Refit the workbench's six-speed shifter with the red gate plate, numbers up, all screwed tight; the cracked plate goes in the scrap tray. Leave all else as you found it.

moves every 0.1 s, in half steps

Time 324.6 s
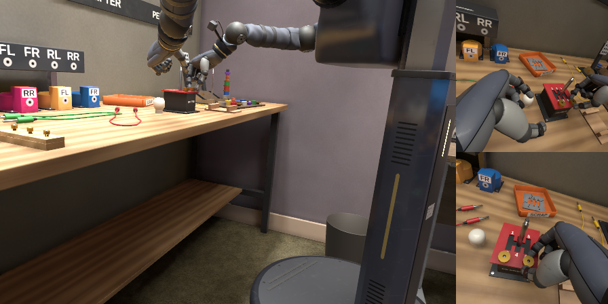C513 R470513533480594472419500558007t515530624i515562626m506544574r490540566l479540559e569464573 L461500490533557575592500460029t515484624i515422625m506457574r490460566l479461560e487450370

Rt502523491i504475489m500500497r500500497l500500498
Rt505537481i508462478
Rt506540479i506460475m500500497r500500497l501500497
R499498502500500500500t506539479i499463477m500500497r500500497
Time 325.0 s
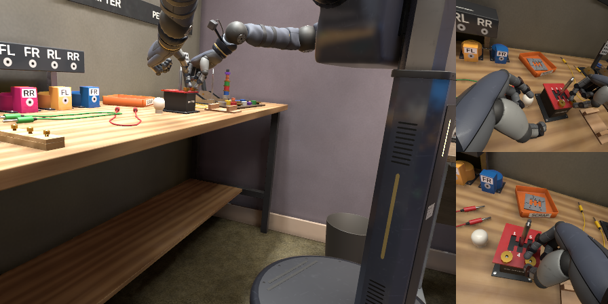C513 R469512531480594472418500557000t513539621i520554624m506544571r490540563l479540557e569464573 L461500490532557575592500460029t515484624i515422625m506457574r490460566l479461560e487450370

Rt507532482m500500497l501501498
Rm500500497r500500497l500500498
Ri506466477m500500497l500500498
R506508513503510499500m500500497r500501497l500500498
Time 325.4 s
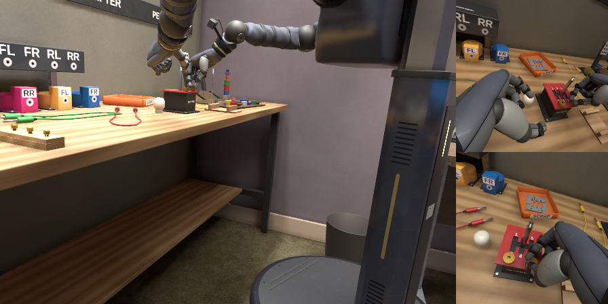C513 R469512531480594471418500557000t513541621i518554624m506544568r490540560l479540554e569464573 L461500490532557575592500460029t515484624i515422625m506457574r490460566l479461560e487450370

R506510511504526501500
R506510511504538501500m500500497r500501497l500501498e484506485
R508510514503542499500e481504482
R508510514503532499500e486504486
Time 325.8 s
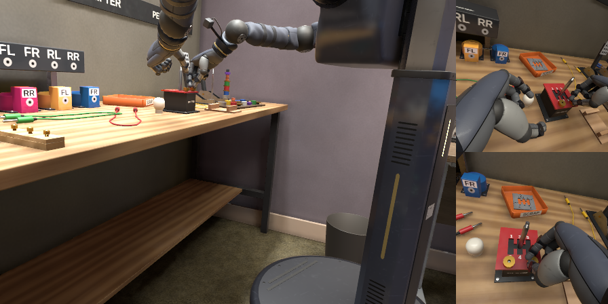C513 R469512530473593477433499574000t510543620i518554624m506544564r490541557l478541552e566465569 L461500490532557575592500460029t515484624i515422625m506457574r490460566l479461560e487450370

R507510516503516499500t509528485m500501498r500501499l500501499e494506493
Re500504500
R508510518501504496500
L501500503
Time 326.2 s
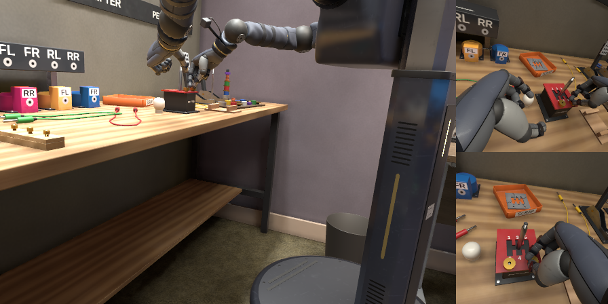C513 R469512530472593479438499578000t510543620i518554624m506545562r490542556l478542551e564466568 L461500490533557575592500460029t515484624i515422625m506457574r490460566l479461560e487450370

hold
R506504513t509524487i504469480m500500501r500501500
R502496505501502498500t507509497i501485492m500499505r500499502l500500502
R501488503499502497500t506489504i499506500m500499506r500499505l501497505
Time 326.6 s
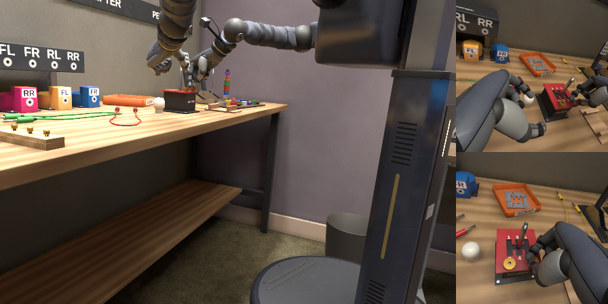C513 R469512530472594479438500579000t509543620i518554624m506545564r490542557l478542551e564465568 L460500490533557575592500460029t515484624i515422625m506457574r490460566l479461560e487450370

R503484503t506482505i498514501m500498508r500498509l501498505
R506482507502496501500t505480505i497516502m500500505l500499503 L503498499
R505488508502486501500t501488502i498512501l500500502
R501498509500480500500t500496500i499503500m500500502l500500502 L499500497
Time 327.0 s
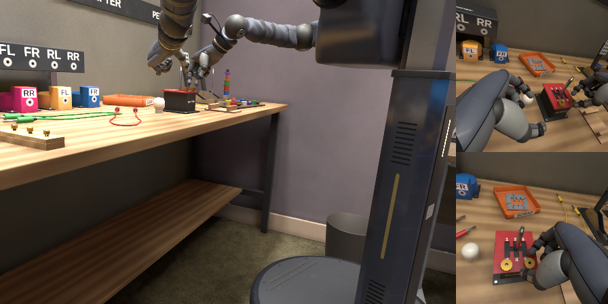C513 R470509531473594478437500577014t516526625i515568625m506543571r490540565l478540556e565464569 L461500490533557575592500460029t515484624i515422625m506457574r490460566l479461560e487450371

R500502506500480500500m500500502r500500501
R502502505500486500500m500500502l500500502
Rm500500502
hold
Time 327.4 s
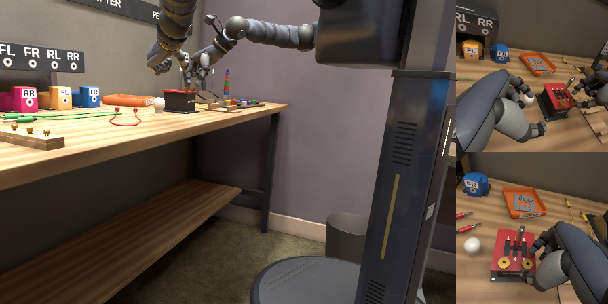C513 R470509532476594475427500569016t515525624i515569625m507543573r490540566l478540559e567464571 L461500490533557575592500460029t515484624i515422625m506457574r490460566l479461560e487450370

L501500503
hold
R501500503
R501504503
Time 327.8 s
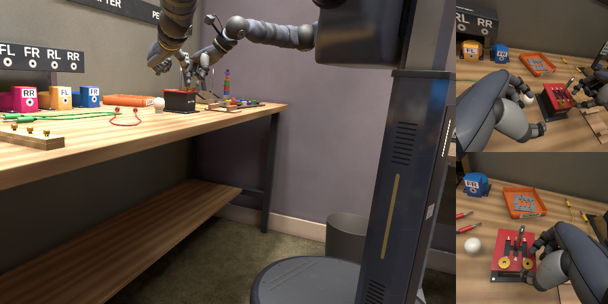C513 R470509532476594475428500569016t515525624i515569625m507543574r490540566l478540559e567464572 L461500490533557575592500460029t515484624i515422625m506457574r490460566l479461560e487450370

R501514503498498499500
R501520503
R501516503
R500510500
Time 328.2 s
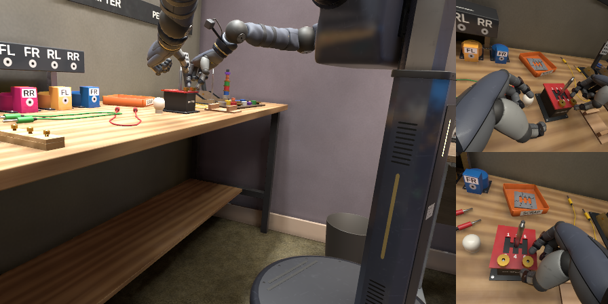C513 R470513533477594474427501568016t515525624i515569625m507543574r490540566l478540559e568466572 L461500490533557575592500460029t515484624i515422625m506457574r490460566l479461560e487450370

Re498496499
hold
hold
hold
Rt500504500i500496500
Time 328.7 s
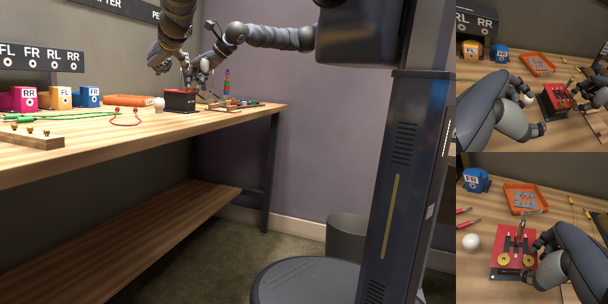C513 R470513532477594474427501568016t515525624i515569625m507543574r490540566l478540559e568465571 L461500490533557575592500460029t515484624i515422625m506457574r490460566l479461560e487450370

hold
Rt500504500i500496500
Rt500504500i500496500
Ri500496500
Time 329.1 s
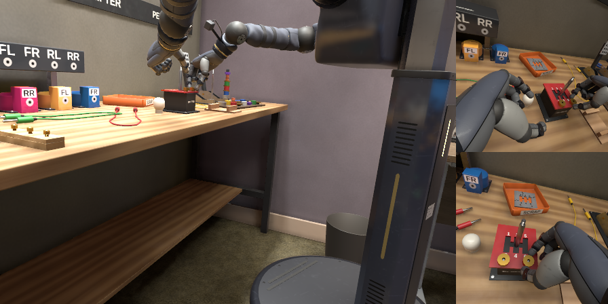C513 R470513532477594474427501568010t515529624i515565625m507543574r490540566l478540559e568465571 L461500490533557575592500460029t515484624i515422625m506457574r490460566l479461560e487450370

Rt499503500i500496500
Rt499500500i500499500
Rt501515495i502485495m500500499r500500498l501500499
Rt504530487i506470486m500500497r500500497l501500498
Rt505540479i508462478
Rt506538480m500500497r500500497l501500498
Rt506538480i508462478m500500497r500500497l500500498
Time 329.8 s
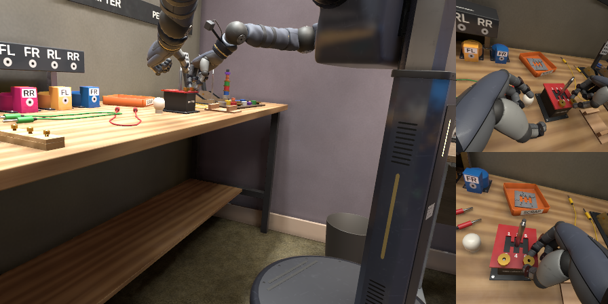C513 R470513532477594474427501568004t514533623i516561625m507543571r490540563l479540557e568465571 L461500490533557575592500460029t515484624i515422625m506457574r490460566l479461560e487450370

Rt507538480m500500497l500500498
Rm500500497r500500497l500500498
R502500501502508501500
R502500501502518501500m500500497r500500497l500501498
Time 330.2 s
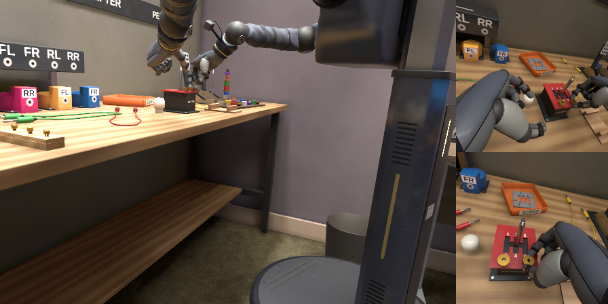C513 R470513532476594475429500570004t514533623i516561625m507543568r491540560l479540554e568466571 L461500490533557575592500460029t515484624i515422625m506457574r490460566l479461560e487450370

R503500499502524501500
R503500499502528501500t508538480m500500497r500501498l500501498
R502500501500522500500
R501500503500510500500
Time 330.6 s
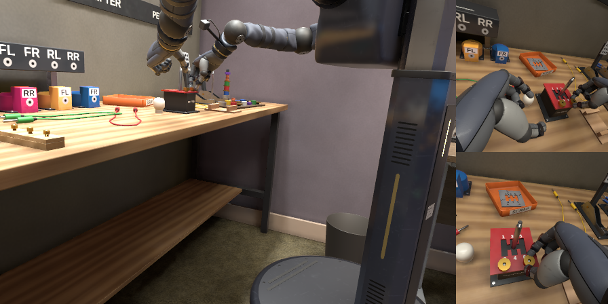C513 R470513532472594481442499582003t511534623i517561625m507543564r491541558l479541552e565467568 L460500490533557575592500460029t515484624i515422625m506457574r490460566l479461560e487450370

Rt511537481m500501498r499501499l500501499 L501498503
hold
hold
R502500501500518500500t512537480r500501499
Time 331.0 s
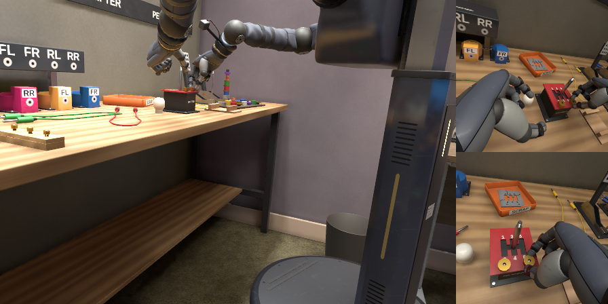C513 R470513532471594481444499583004t511534623i517561625m507544563r490541557l478542551e564467568 L461500490533557575592500460029t515484624i515422625m506457574r490460566l479461560e487450370

R504500501500532500500e480500479
R504500501500522500500
R503500503502508501500t515537480i507462478m500501500r500501499
hold
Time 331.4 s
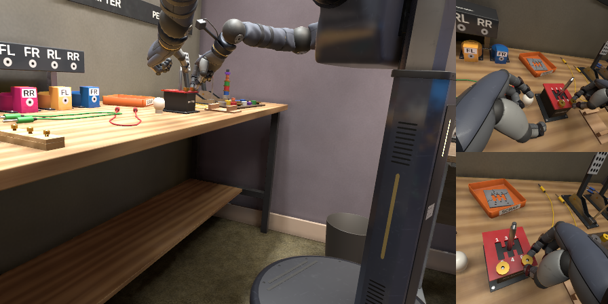C513 R471513533469594486456499590003t513534623i516560625m507545563r490542556l478542551e562467565 L461500490533557575592500460029t515484624i515422625m506457574r490460566l479461560e487450370

hold
R493500495t508529487i506472486 L497502497
Rt503511497i502490497
Rt500499500i500501500
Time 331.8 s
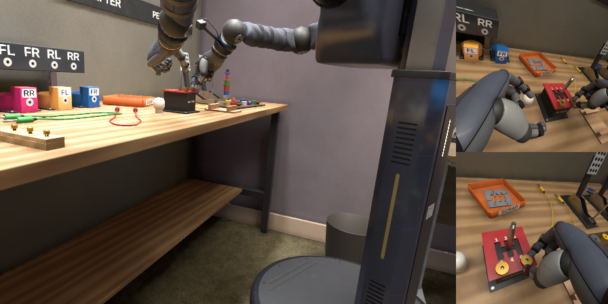C513 R471513533469594486456499590005t513533624i516561625m507545563r490543556l478542551e562467565 L461500490533557575592500460029t515484624i515422625m506457574r490460566l479461560e487450370

Rt500498500i500502500
Rt501498500i500503500
Rt501497500i500504500
Rt502495500i500505500m500501503r500498504l501498502
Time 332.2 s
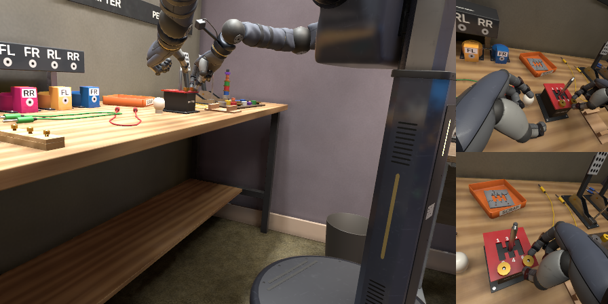C513 R470513532469594486456499590010t513530624i516564625m507545563r490543556l478542551e562467565 L460500490532557575592500460029t515484624i515422625m506457574r490460566l479461560e487450370

R500500500t502495500m500498507r500499503l500499503
Rt501497500i499502500m500498507r500498507l501498506 L501500503
Rt501499501m499500506r500499504
R500500500500498500500m499500502l500500503
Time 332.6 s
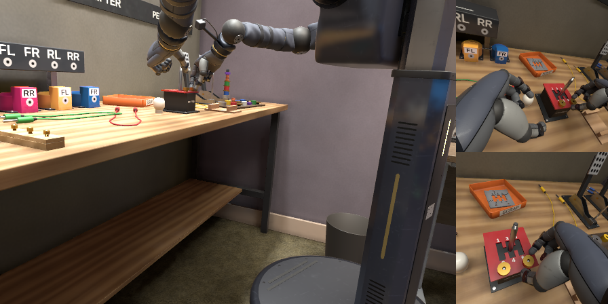C513 R470514532469594486455499589016t515525624i515568625m506544570r490540562l479539557e562467565 L460500490533557575592500460029t515484624i515422625m506457574r490460566l479461560e487450370

R499498502498486499500m500500502r500500502l500500502
R499498502496474499500t500501500m500500502r500500502l500500502
R500498504498468499500
R499500502500470500500m500500502r500500502
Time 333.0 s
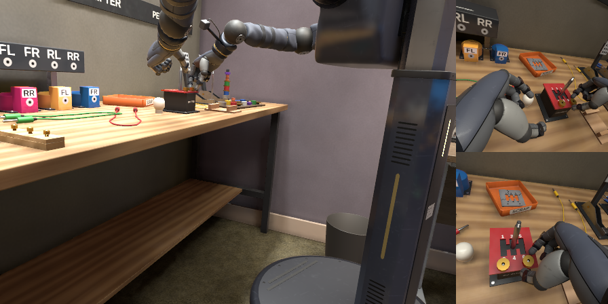C513 R470513533473594479439500579015t515526624i515568625m506544572r490540564l479540559e565467568 L461500490533557575592500460029t515484624i515422625m506457574r490460566l479461560e487450370

R499500502500482500500m500500502r500500502
hold
R500498500500498500500
hold
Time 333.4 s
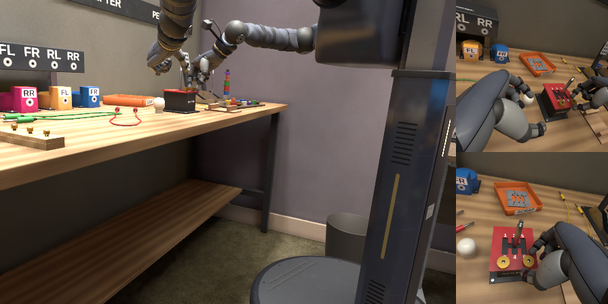C513 R470513532474594478434500576015t515526624i515568625m506544574r490540566l479540559e566467570 L460500490533557575592500460029t515484624i515422625m506457574r490460566l479461560e487450370

hold
Rt500504500i500497500
Rt500505500i500496500
Rt500505500
Rt500504500i500496500
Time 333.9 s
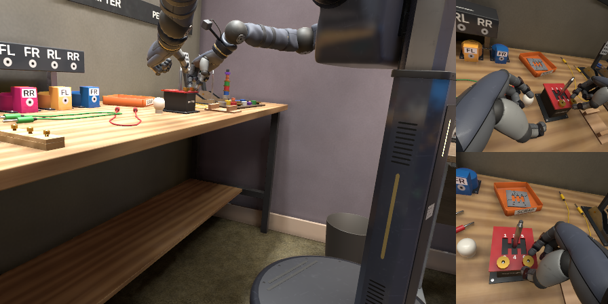C513 R470513533474594478434500576010t515529624i515565625m506544574r490540566l479540559e566467570 L460500490533557575592500460029t515484624i515422625m506457574r490460566l479461560e487450370

Rt500499500i500496500
Ri500496500
Rt501509498i501493498
Rt503526491i504477491m500500498r500500498l500500498
Rt505540481i507465481m500500497r500500497
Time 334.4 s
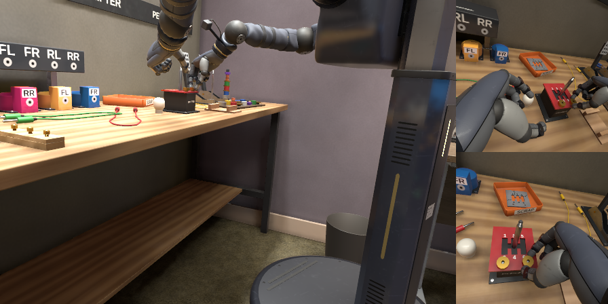C513 R470513533474594478434500576007t515531624i515562625m506544574r490540566l479540559e566467570 L460500490533557575592500460029t515484624i515422625m506457574r490460566l479461560e487450370

Rt506542478i508462478l501500497
R500500500t505535483i507467482m500500497r500500497
Rt505527489i505474488m500500497r500500497l501501498
Rt505526490i504475489m500500497l500500498
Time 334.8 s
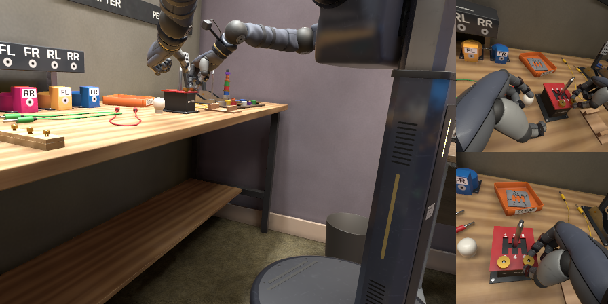C513 R470513532474594477434500575004t513533624i516561625m506544570r490540562l479540556e566467570 L460500490533557575592500460029t515484624i515422625m506457574r490460566l479461560e487450370

Rt506528488i505472487m500500497r500500497l500500498
R502500501500502500500t507533485i506469484m500500497l500500498
R500500500502512501500t507535483i506467482m500500497r500501497l500501498
R499500497501522503500i505466482m500500497l500501498e482498485
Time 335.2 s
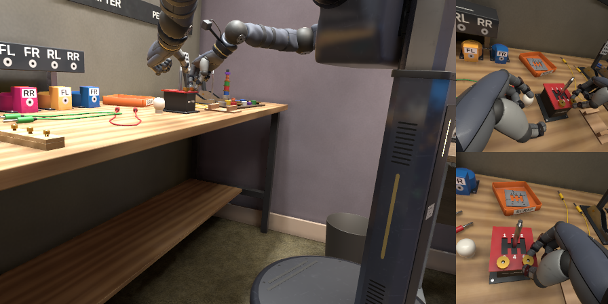C513 R470513532473594479437500578005t513533624i517561625m507544566r491540559l479540553e566467569 L461500490533557575592500460029t515484624i515422625m506457574r490460566l479461560e487450370

R501500498502528501500t508539480i507463479m500500497l500501498
R501500498502526501500t509541478i508461477r499501498
R497500497500516500500t509540478m500501498l500501499
Rt510540478i508462478r499501499
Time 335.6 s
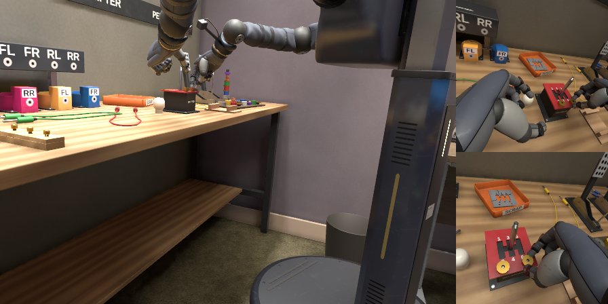C513 R470513532470594484452499588003t512534623i516561625m507544563r490541556l478541551e563467566 L461500490533557575592500460029t515484624i515422625m506457574r490460566l479461560e487450370

hold
Rr500502499 L500500500
R496500499500502500500
R497500497500514500500
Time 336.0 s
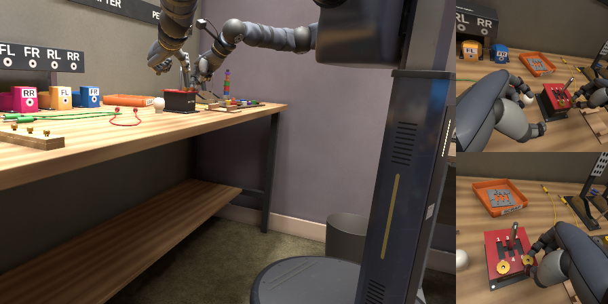C513 R470513532470594485454499589004t512534623i516561625m507545562r490543556l478542551e562467565 L461500490532557575592500460029t515484624i515422625m506457574r490460566l479461560e487450370

R497500497499526502500
R497500497501520503500t512539479
hold
hold
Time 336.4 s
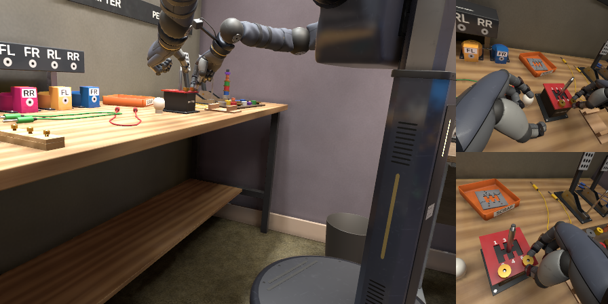C513 R470513532467594489464498593003t510535623i516561625m507545562r490543556l478542551e560468562 L461500490532557575592500460029t515484624i515422625m506457574r490460566l479461560e487450370

R497500501t512530486i506470485
Rt504511497i501489497
Rt500499500i500501500
Rt500498500i501502500
Rt500498500i500503500
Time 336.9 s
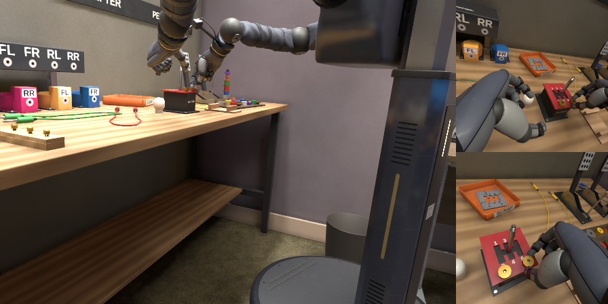C513 R470513532467594489464498593008t509531623i516563625m507545562r490543556l478542551e560468562 L461500490533557575592500460029t515484624i515422625m506457574r490460566l479461560e487450370

Rt500498500i500504500
Rt503492500i499508500m500499505r500498504l501498503
Rt506491500i500505500m500498507l500499502
Rt506493501m500499508r500498507l501498506
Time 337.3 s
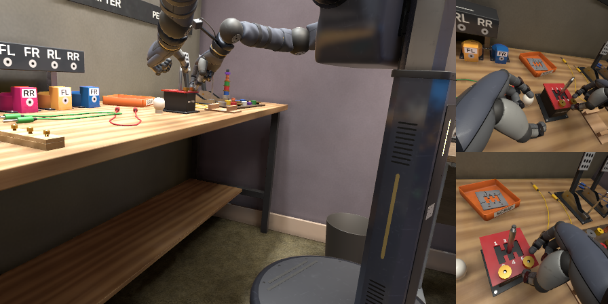C513 R470513532467594489464498593018t513524624i516570625m507544568r490541559l478541553e560468562 L461500490533557575592500460029t515484624i515422625m506457574r490460566l479461560e487450370

Rt503498501m500500506r500500504l500499503
Rt501501500m500500505r500500503 L499500502497498501500
Rt500502500i499500500r500500502l500500502 L493502512489490502500
Rr500500502 L487504523480482501500
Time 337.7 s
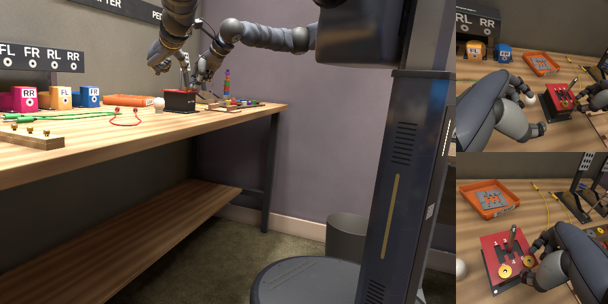C513 R470513532467594489464498593018t515524624i515570625m507543573r490541563l478540557e560468562 L459500492528562573594498465029t515484624i515422625m506457574r490460566l479461560e486450371

Rr500500502 L483506528478478502500
R501498503r500500502l500500502 L482506530475478503500
R503488508 L482506530474478505500
R508476518r500499501 L482506530475476503500
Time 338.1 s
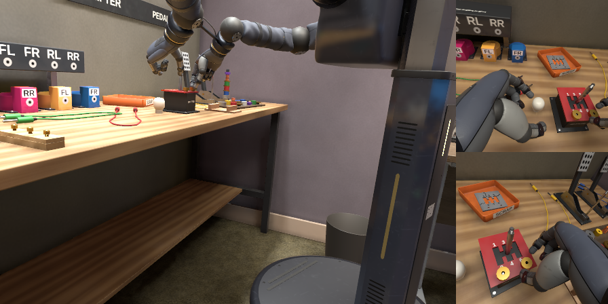C513 R470511533467594489464498593018t515524624i515570625m507543574r490541565l478540559e560468563 L455503498515575564598495482029t515484624i515422625m506457574r490460566l479461560e475448382

R516470536 L483504528475476503500
R526468555498500499500e535478543 L482506530475478503500
R529472554495494502500e547482550 L481506531475478503500
R528480545493486508500e556494549 L482506530474476505500e460484592
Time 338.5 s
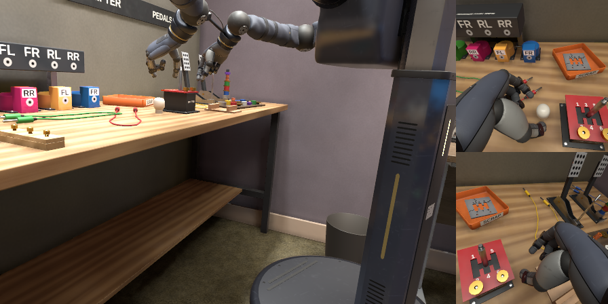C513 R475505544466593486461500592018t515524624i515570625m507543574r490540566l478540559e567464571 L450504504503586551600496501029t515484624i515422625m506457574r490460566l479461560e464442400

R522488532489480511500 L483508528474476505500e467484592
R519494522486476514500 L486514527475478503500
R517496517485474516500 L486524525480482503500
R517496517485472516500 L488536519486486503500
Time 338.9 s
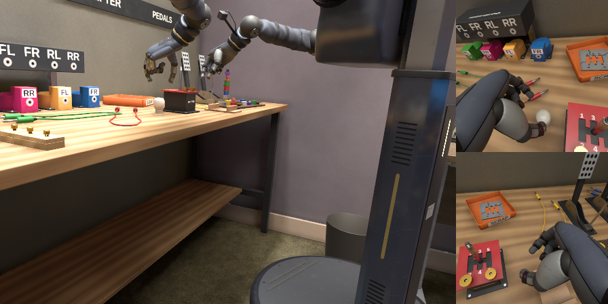C513 R479504548461587470445504583018t515524624i515570625m507543574r490540566l478540559e581466581 L446509509495593535599500517029t515484624i515422625m506457574r490460566l479461560e458440419

R517494517483472515500 L494544510493492502500
R519496518483472515500 L497542501
R519496518485474516500 L499526497
R518496515485474516500
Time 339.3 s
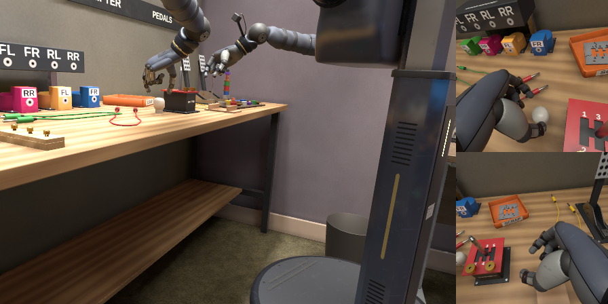C513 R483502551460578451428506569018t515524624i515570625m507543574r490540566l478540559e595469586 L445516509493594534598500519029t515484624i515422625m506457574r490460566l479461560e456443425

R517496517485472516500 L502500501
R516496519485474516500
R517496517483474515500
R517496517483472515500
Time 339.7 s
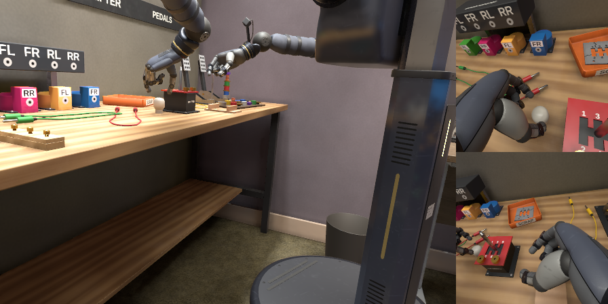C513 R487501555463566434415504552018t515524624i515570625m507543574r490540566l478540559e604469589 L445516509493594534598500519029t515484624i515422625m506457574r490460566l479461560e456443425

R514496518485474516500
R513496516488476515500e515526495
R510498508492484510500e508522495
Re503506499
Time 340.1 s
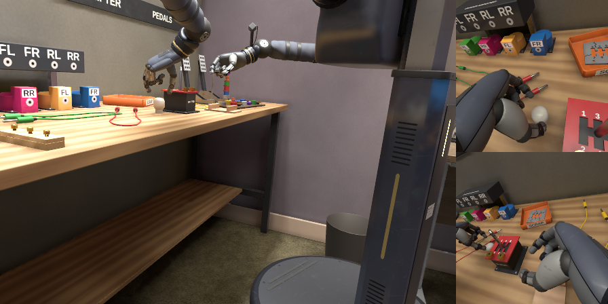C513 R489500557468557425408500539018t515524624i515570625m507543574r490540566l478540559e607473588 L445516509493594534598500519029t515484624i515422625m506457574r490460566l479461560e456443425

hold
hold
hold
hold
L501514503e499498513
